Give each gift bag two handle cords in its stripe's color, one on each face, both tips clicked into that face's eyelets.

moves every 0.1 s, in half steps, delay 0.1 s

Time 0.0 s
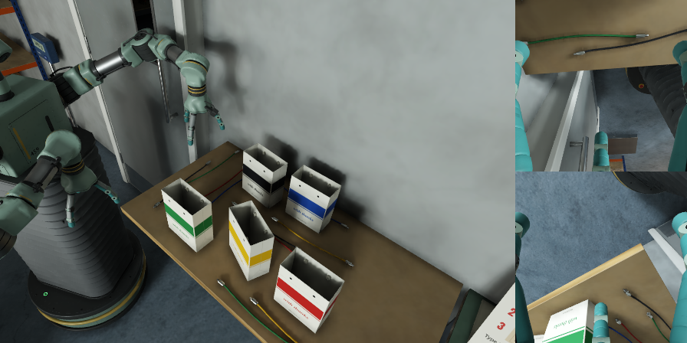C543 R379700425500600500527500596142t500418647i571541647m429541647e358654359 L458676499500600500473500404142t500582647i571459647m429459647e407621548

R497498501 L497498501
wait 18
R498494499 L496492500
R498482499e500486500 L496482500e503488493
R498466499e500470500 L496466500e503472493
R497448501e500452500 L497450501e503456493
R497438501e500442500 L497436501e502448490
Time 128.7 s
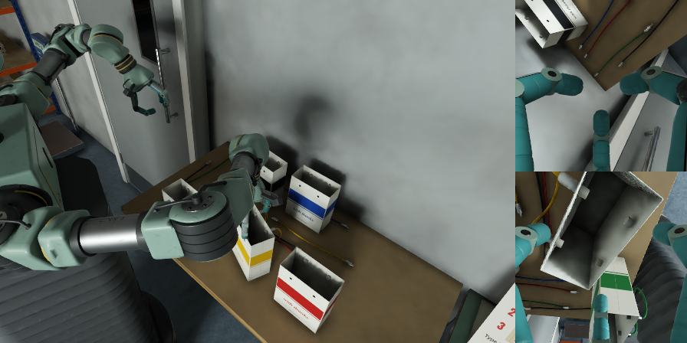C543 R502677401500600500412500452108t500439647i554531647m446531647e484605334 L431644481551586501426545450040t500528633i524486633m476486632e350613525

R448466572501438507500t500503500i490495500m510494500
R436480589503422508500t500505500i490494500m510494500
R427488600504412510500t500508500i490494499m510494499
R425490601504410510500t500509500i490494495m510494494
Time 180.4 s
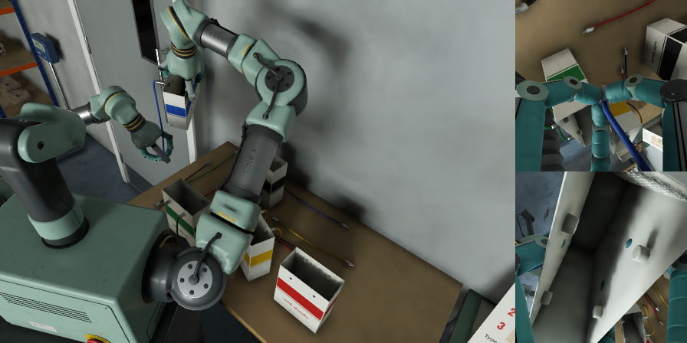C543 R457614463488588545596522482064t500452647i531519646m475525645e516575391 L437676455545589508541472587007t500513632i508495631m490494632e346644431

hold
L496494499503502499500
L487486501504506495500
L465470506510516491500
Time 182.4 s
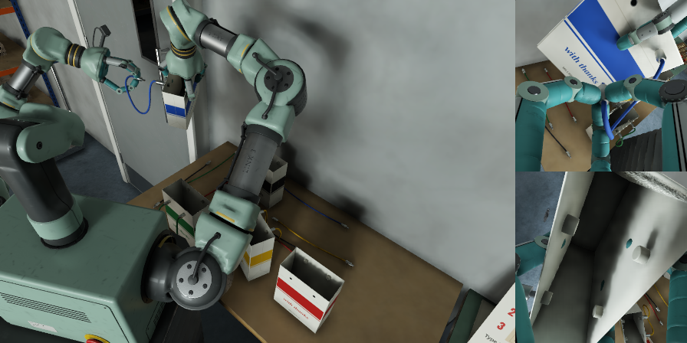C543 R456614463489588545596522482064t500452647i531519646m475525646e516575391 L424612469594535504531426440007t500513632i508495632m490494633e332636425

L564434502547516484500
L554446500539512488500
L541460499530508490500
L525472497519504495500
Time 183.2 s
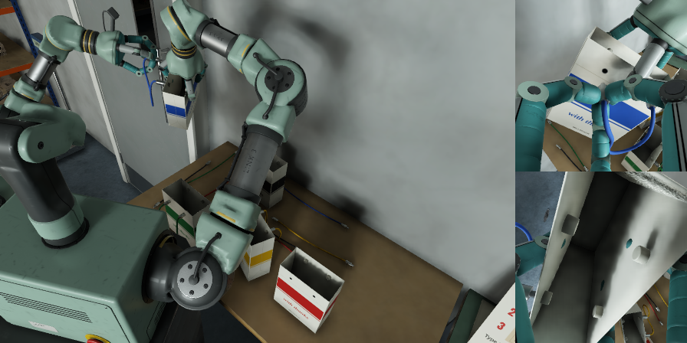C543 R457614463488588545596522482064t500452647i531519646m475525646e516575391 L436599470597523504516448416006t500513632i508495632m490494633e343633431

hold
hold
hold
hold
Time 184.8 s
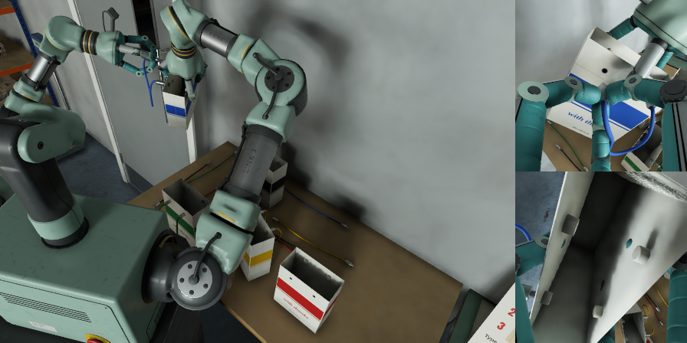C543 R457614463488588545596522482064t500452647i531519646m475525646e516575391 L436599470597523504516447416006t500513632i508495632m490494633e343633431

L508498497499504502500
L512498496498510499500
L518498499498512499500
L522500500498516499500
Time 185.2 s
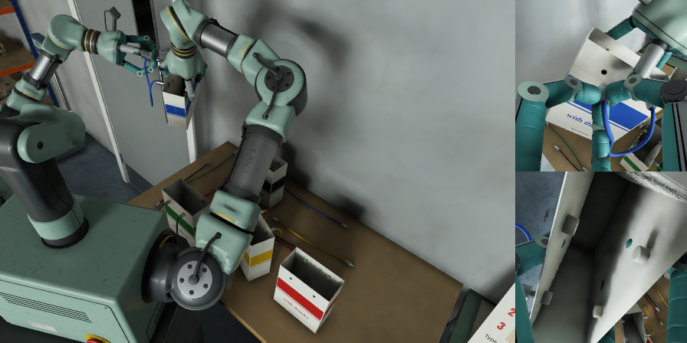C543 R456614463488588545596522482064t500452647i531519646m475525646e516575391 L437599470597523500513447416006t500513632i508495632m490494633e345632431

L522500500498516499500
L520502497497516497500
L519500497497514497500
L517500496
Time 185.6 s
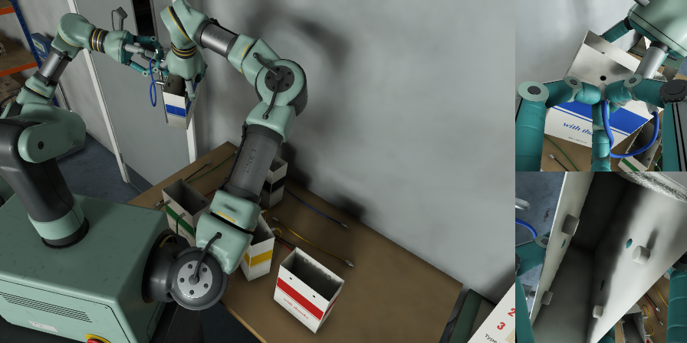C543 R457614463488588545596522482064t500452647i531519646m475525646e516575391 L440599471597522490504445416006t500513632i508495632m490494633e350631433

L512498496
L510498496
L511498494
L511498494
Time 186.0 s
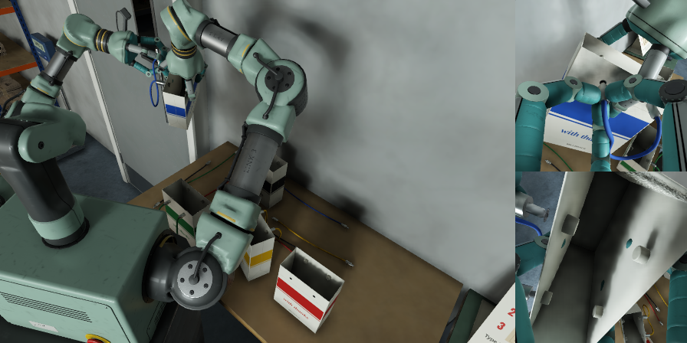C543 R457614463488588545596522482064t500452647i531519646m475525646e516575391 L442600471597522488502445417007t500513632i508495632m490494633e352631434

hold
L506500496
hold
hold
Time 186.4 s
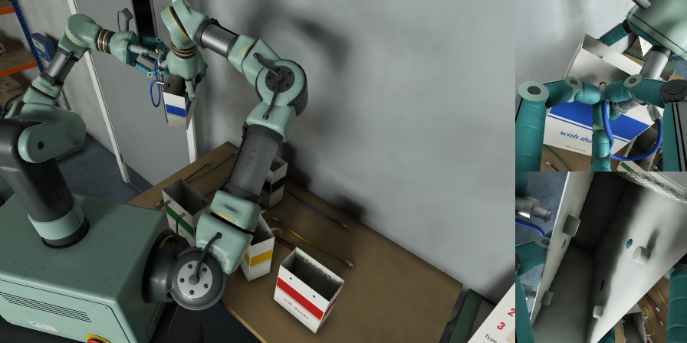C543 R457614463488588545596522482064t500452646i531519646m475525646e516575391 L443600471597522488502445417007t500513632i508495632m490494633e353631434

Lt500485490i482511484m519512483
Lt500484488i480512481m521513480
Lt500482486i479513478m523514477
R501496496501498498500 L504498495
R501496496501496498500 L506498496
R503496499501494496500i498491499m499494499 L510498496
R504494500502490494500 L517500494
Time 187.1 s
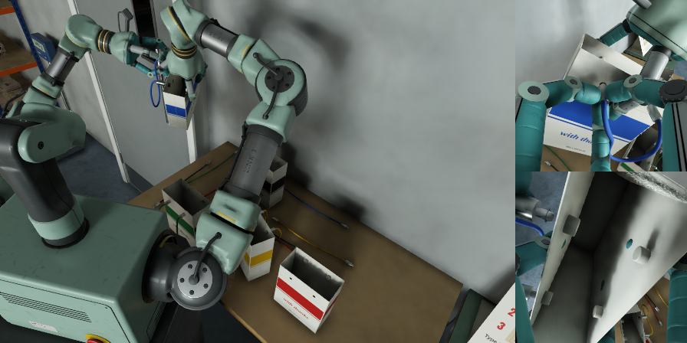C543 R457614463489588545596521482064t500452646i531519646m475525646e516575391 L444600471597522488502445417006t500513632i508495632m491493633e353631434

R506494502502486490500 L522500494
R507492503502482490500 L527502492
R506492502503482488500 L529504492
R506494502503482488500 L532504491
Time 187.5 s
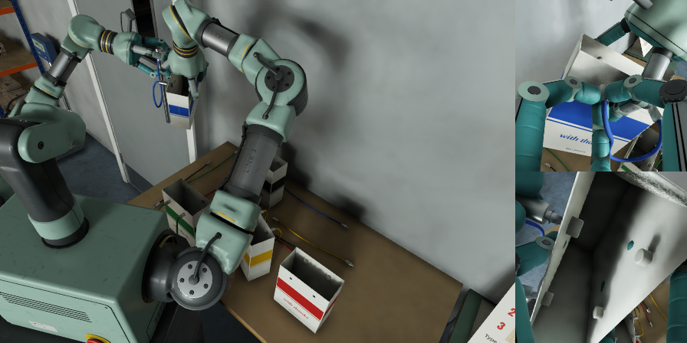C543 R458613464489589545598518489064t500453646i530521646m474525645e516575391 L446600471597521488502445417007t500513632i508495632m491493633e354632435

R502494501502484490500 L532504491
R498494499501486492500t500511498i501486498m502494499 L532504491
R494494498502490494500 L529504492
R491492496502492494500t500509499i500482499m507494499 L525504491
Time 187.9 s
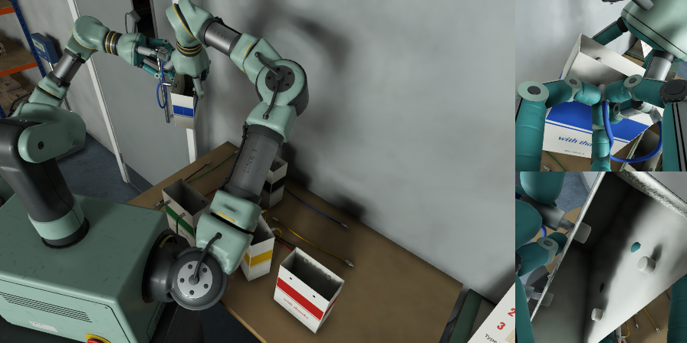C543 R460613465490589545599513497068t500455646i530526646m469527645e517575391 L449600470597521488502445417007t500513632i508495631m490493632e356632435

R489492496t500507500i495488499m507487498
hold
hold
hold
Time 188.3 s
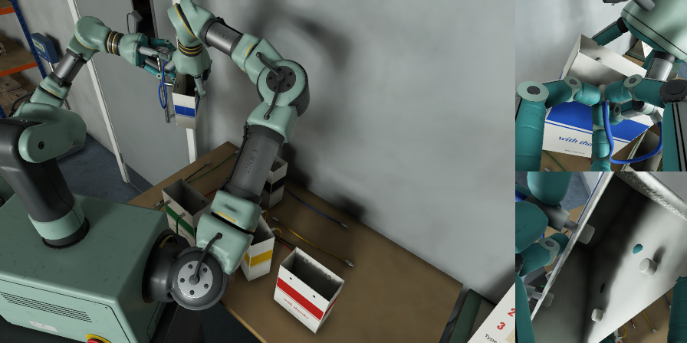C543 R460613465489589545599513498068t500456646i529529645m469527645e517575391 L450600471597521489502445417007t500513632i508495631m490493632e357632435

hold
hold
hold
hold
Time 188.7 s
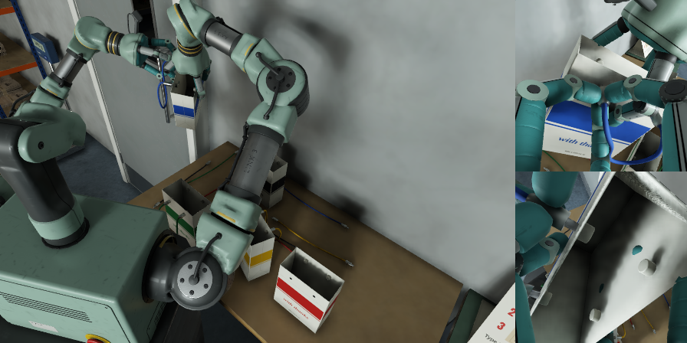C543 R460613465489589545599513499068t500455647i528529645m468526645e517575391 L450600470597521488502445417007t500513631i509496631m491493632e357632435

hold
hold
L517504490
L519504490
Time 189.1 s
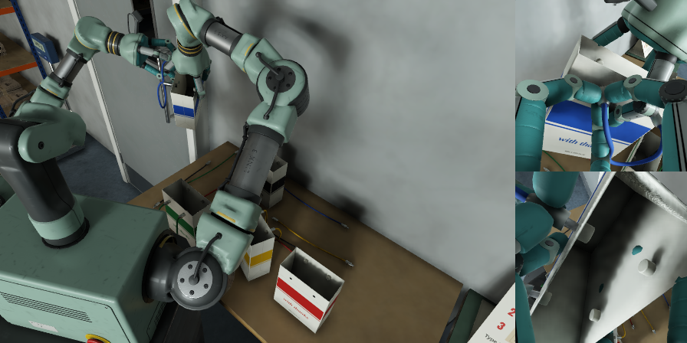C543 R460613465489589545599512499068t500455647i528529645m468526645e517575391 L450600470597521488502445417007t500513631i509496631m491493632e357632435

L523506490
hold
L523506490
L522504489
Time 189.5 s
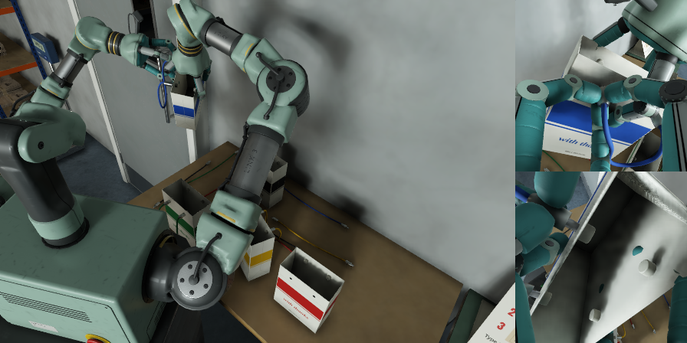C543 R460613465490589545599513498068t500456647i528529645m468526645e517575391 L450600471597521489502445417007t500513631i509496631m490493632e357632435

L517504490
R487494495501498498500 L513502490
R487494495500502500500 L501500492
R488494493500504500500 L490498492
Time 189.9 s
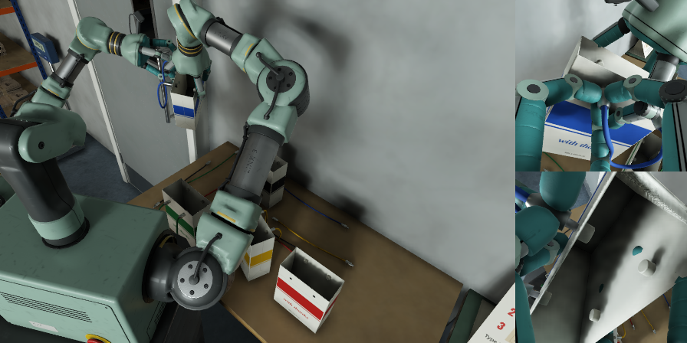C543 R460613465489589545599513498068t500456647i528529645m468526645e517575391 L451601470597521488502445417007t500512631i509497631m491493633e357632435

R488496493499506502500 L481496494
R490496492499506502500 L475494497500502500500
R494496493499506502500t500510498i498491499m506491498 L477494497
R498498495 L482494497t500484489i479510481m521514479
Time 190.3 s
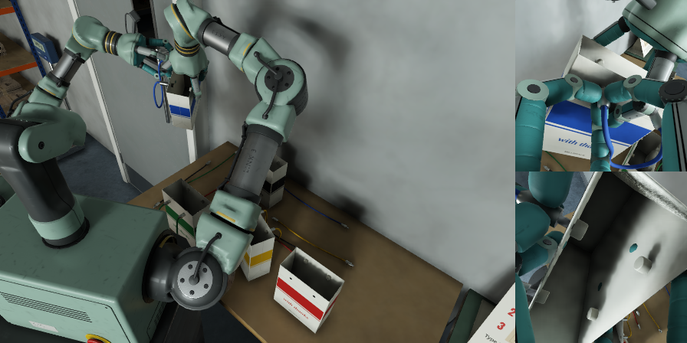C543 R458613464489589545599515495066t500452647i529524646m470523645e516575391 L448600470597522488502445417007t500512632i509497632m491493633e355632435

L488496497t500488491i483508486m517512484
R505498498502502501500i496497499m502492499 Lt500486490i481509484m519513482
R506498496 Lt500484488i479510481m521514479
Lt500483487i477511478m523515476
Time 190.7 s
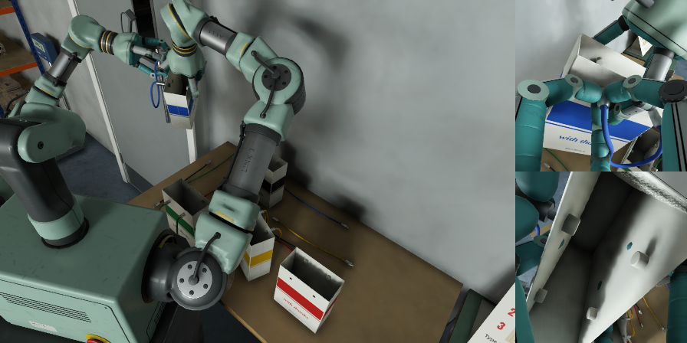C543 R457613464490589545599515494065t500451647i529522645m472522645e515574391 L445600470597522487501445417007t500512632i509497632m491493633e354631435

Ri498498499m500491500
Lm523515477
Lt500491492i486506486m515510484
Lt500506499i504496497m497500495
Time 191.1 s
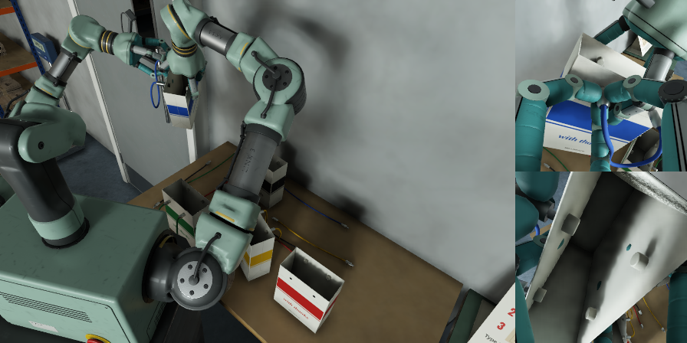C543 R457613464490588546599515493065t500450647i527522645m471521645e515574391 L445600470597522487501445417006t500512632i509497632m491493633e354632435

Lt500518501i517488500m483492499
Lt500521503i520486502m480491501
R503498497499500502500i500491500m507492498
Lt500505501i507496501m493496501
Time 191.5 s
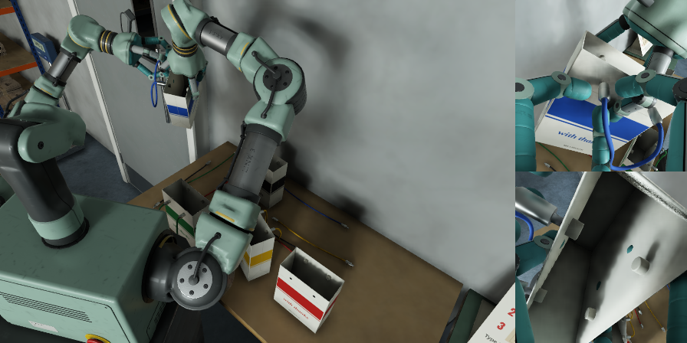C543 R458613464490588546599515493065t500451647i526523645m470521646e516574391 L445600470597522487501445417035t500527633i521488632m479488632e354631435

Lt500500499
Ri498493499m505492498
Lt500499499
hold
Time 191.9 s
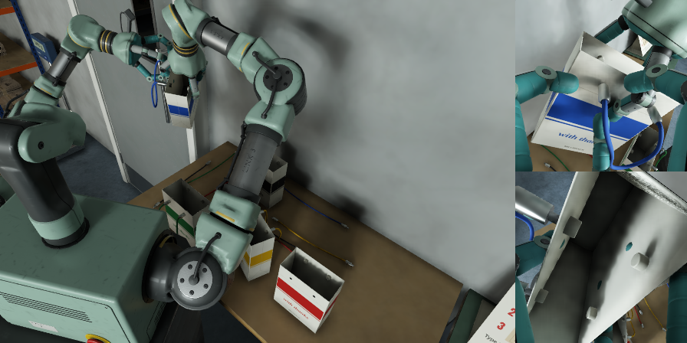C543 R458613464490589545599515493063t500451647i528521645m472522645e516575391 L445600471597522487501445417048t500532633i528484633m472484633e354631435

Ri497495498m503492498 L500496496
L495496496
R504498495 L477492497
R509498495 L460492499
R519500495499502502500 L441494496505500504500
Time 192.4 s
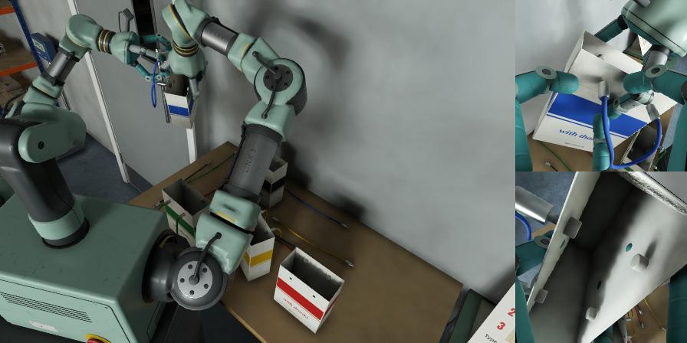C543 R458613464490589545599515493063t500451647i527521645m472521645e516575391 L443600471597522487501445417048t500532633i528484633m472484633e353631434

R533500492499506502500 L431504489511500509500
R557502486495516507500 L430524476526498521500
R579500480491526511500 L434546461540498535500
R597500474486542518500i497496500 L437570442555500550500
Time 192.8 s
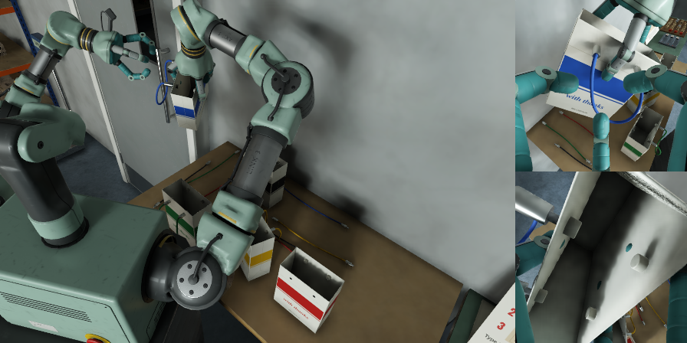C543 R464614463490589544598517488063t500451647i527521645m472521645e519575389 L431602469595529490506453412048t500532633i528484633m472484633e345630432

R607498470480556522500 L437586432566502561500
R610498467477568525500 L435598426570506567500
R609496464477572525500 L431602425570510571500t500497500i497502500m504502500
R609496464478574523500 L431604425567514574500t500498500i496502499m504502499e437470453
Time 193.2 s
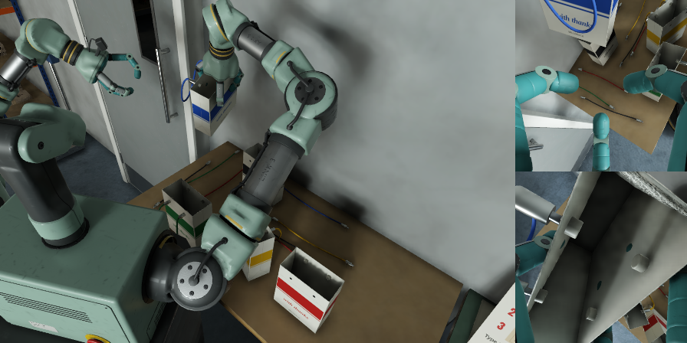C543 R482614458492593537585526454063t500451647i527522645m471522645e530577384 L419618459579561507514494401048t500532633i528484633m472484633e329626424

R609496464477574521500 L433604426564516576500t500492497i489507494m511507494e450470458
R611498465477576519500 L439596432557516573500t500501500i498501499m502501499e465474469
R611496465478576517500 L447582440547514564500t500492497i490506496m510506496
R611496465479576515500 L460558456533510548500t500501501i504498503m496498503
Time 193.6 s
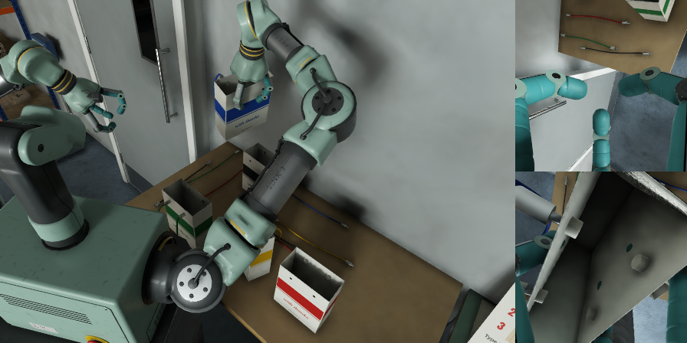C543 R501614452494596527552526419064t500451647i527522645m471522645e537578378 L407637448548582530499534406034t500528632i521488630m479488630e319621416

R609500464478576513500 L474538468520508532500
R609504464478578511500 L487518484510504517500
R607512463479578509500
R609536464480578507500
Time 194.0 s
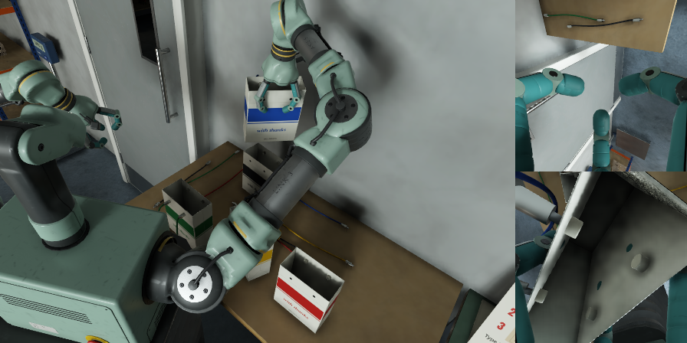C543 R520615446496598517508517402064t500451647i527522645m471522645e543578372 L402644443534586539488545412038t500527632i523487632m477487632e316619413

R609564464481578505500t500511499i496495499m504491499
R607598465482576501500 L501496496
R602624466483574500500
R587640470486562498500
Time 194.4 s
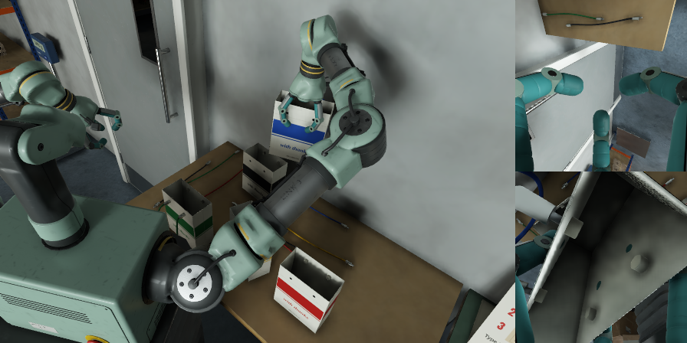C543 R539627440498600507462506408064t500451647i526522645m471521645e550583368 L402644443533586539488545412039t500528632i524487632m476486632e317618413

R568646476488550497500
R541646484494530500500
R519646490496516499500
R506646496e523574507
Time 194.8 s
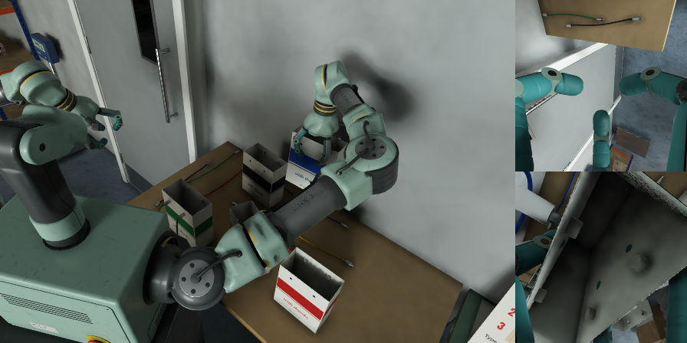C543 R551653437500600500438500422064t500451647i526522645m471521645e559597366 L402644443533586539488545412039t500528632i524487632m476486632e317618414

R499644497
R499640497
R499634497
R499616497
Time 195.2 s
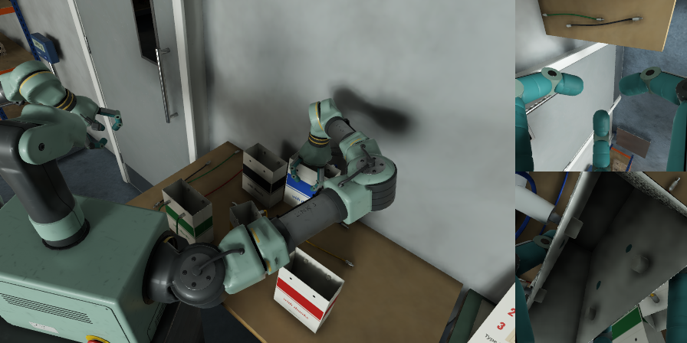C543 R551678437500600499437500422064t500451647i526522645m471521645e563609367 L402644443533586539488545412039t500528632i524487632m476486632e317618414

R499594497
R499566497
R499548497t500509499i498497499m504494499
R497532497t500503500i499499500m501498500
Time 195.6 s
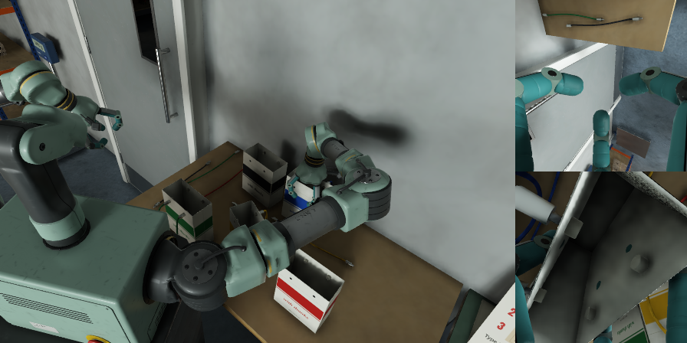C543 R551695437500600500437500422064t500451647i526522645m471521645e564619368 L402644443533586539488545412039t500528632i524487632m476486632e317618414

R497524497t500499500i501500501m499500501
Rt500498500i502501501m498501501
R498504499t500497500i503501501m497501501
R500500500t500497500i504502501m496501501
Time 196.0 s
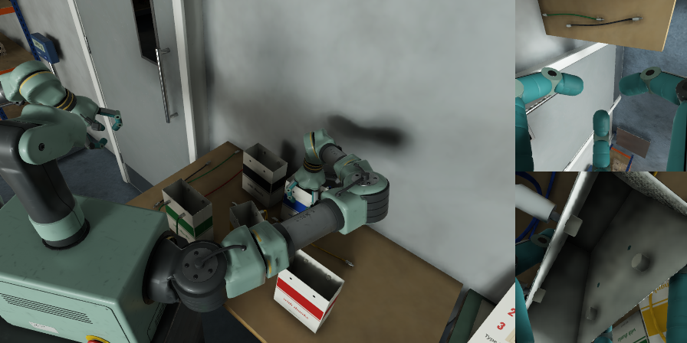C543 R551699436500600500437500422068t500448647i527524646m469523646e564622369 L402644443533586539488545412039t500528632i524487632m476486632e317618414

Rt500489500i520507501m482508501
R499498497t500479499i529511500m469513499
Rt500480499i529511500m471513499
Rt500491500m483507499
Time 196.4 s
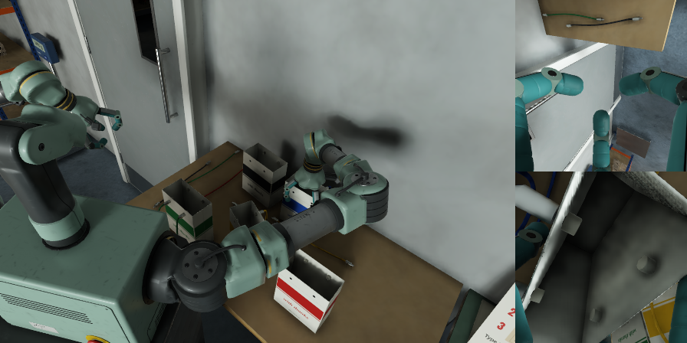C543 R551700437500600500437500422110t500431647i549532648m447532648e564622369 L402644443533586539488545412039t500528632i524487632m476486632e317618414

Rt500499500i509503499m495502499
hold
hold
hold
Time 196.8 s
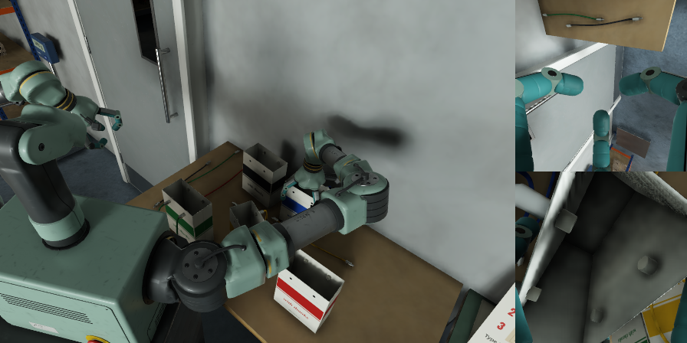C543 R551699437500600500437500422129t500427647i562537647m437536647e564622369 L402644443533586539488545412039t500528632i524487632m476486632e317618414

hold
hold
R498496499 L498498499
R496496499 L496500499
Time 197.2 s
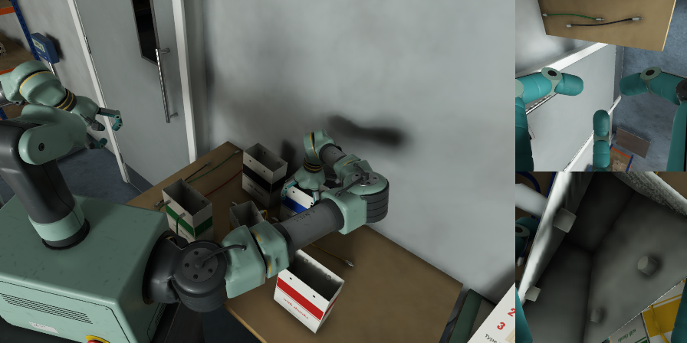C543 R551699437500600500437500422129t500427646i563537647m437536646e564622369 L402644443533586539488545412039t500528632i524487632m476486632e317618414

hold
hold
hold
hold
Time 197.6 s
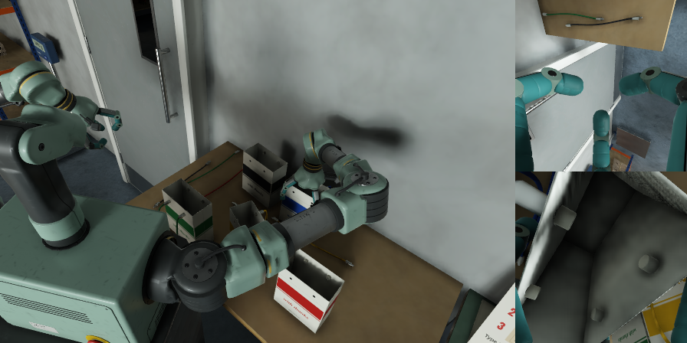C543 R551699437500600500437500422129t500427646i563537647m437536646e564622369 L401644443533586539488545412039t500528632i524487632m476486632e316618413

R498482499
R498462499
R498426499
R497398497t500505500i497498500m504498500
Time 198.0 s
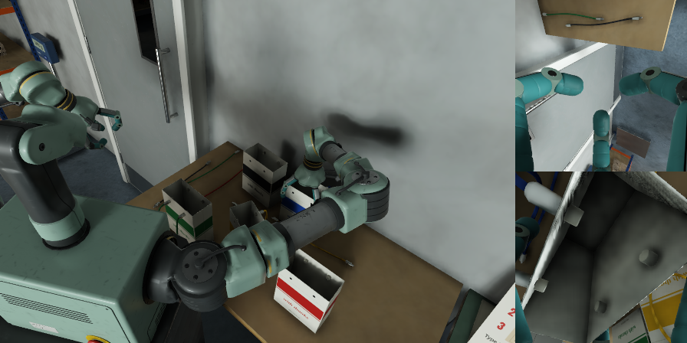C543 R551696437500600500437500422129t500427646i563537647m437536646e563621369 L402644443533586539488545412039t500528632i524487632m476486632e316618413

R495380496t500513500i490494500m511494500
R490382498i490494500m511494500
R478410502500498500500t500508500i490494500m511494500
R465442506500496500500t500504500i490494500m511494500
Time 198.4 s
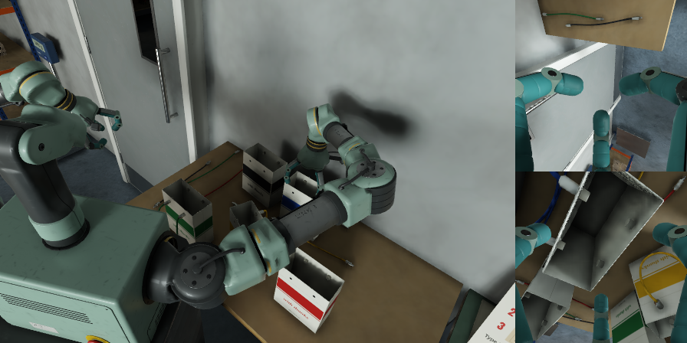C543 R550677437500600500437500422107t500439646i554531647m447531646e563612367 L401644443533586539488545412039t500528632i524487632m476486632e316618413

R449472510500492500500t500504500i490494500m511494500
R436488513500490500500t500505500i490494500m510494500
R428494514500490500500t500508500i490494497m510494495e474488537
R426498513500490500500t500509500i490494493m510494491
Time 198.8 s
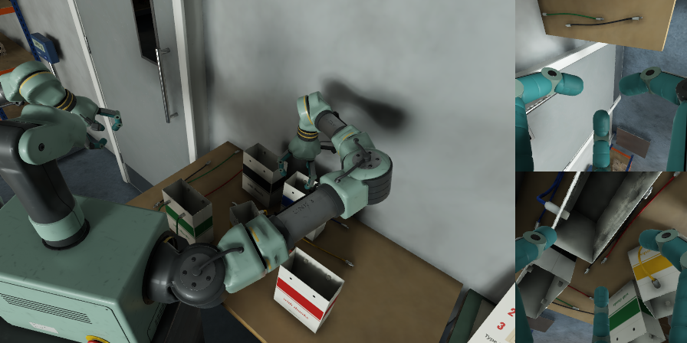C543 R542672439500600500441500420085t500444647i542524647m460524646e561608370 L401644443533586539488545412039t500528632i524487632m476486632e316618413

R426498513500490500500t500509500i490494490m512493487
R426498513500490500500t500511495i489493489m510494491
R426498513500490500500t500512492i490494493m510494495
R428498514500490500500t500512489i491495496m509495498
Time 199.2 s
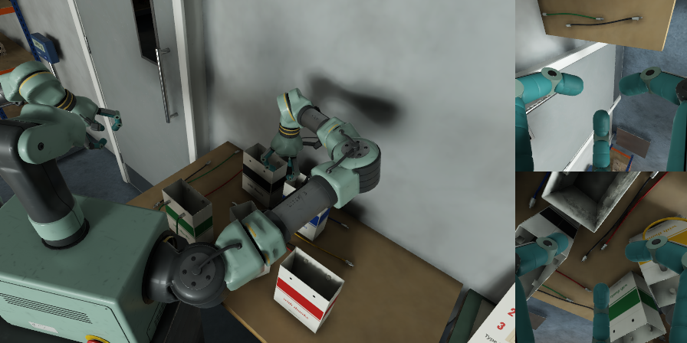C543 R529672442501600500446500416054t500458644i528516635m474515634e556606376 L401644443533586539488545412039t500528632i524487632m476486632e316618413

R428498514499490502500t500513490i492496498m505497499
R428498514499490502500m504498500
R427496516502490501500t500507498i496498500
R427496516502488501500t500504500
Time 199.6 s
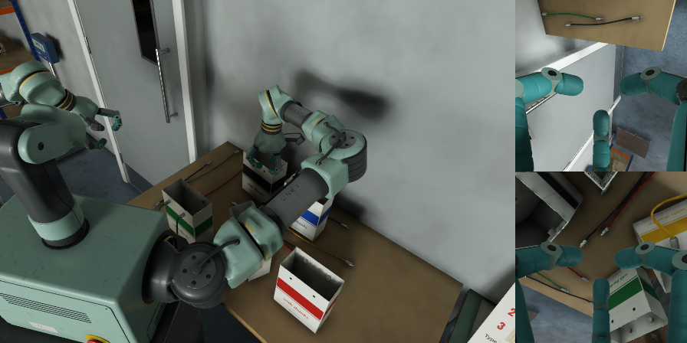C543 R516672445500600500451500413033t500472633i519512632m481511633e551606382 L401644443533586539488545412039t500528632i524487632m476486632e316618413

R428498514500488500500t500504500i499499500m501499500
R428498514500490500500t500504500
R428498514500490500500t500504500
R428498514502490501500
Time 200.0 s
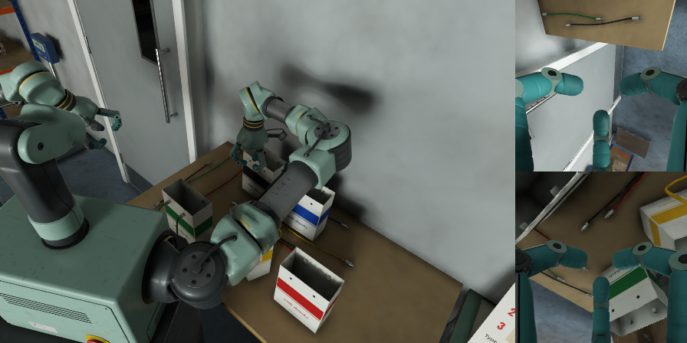C543 R503672448500600500457500410027t500477633i518511633m482511633e544605389 L401644443533586539488545412039t500528632i524487632m476486632e316618413

R428498514500490500500
R426498513500490500500
R426496513500490500500
R428500512500490500500
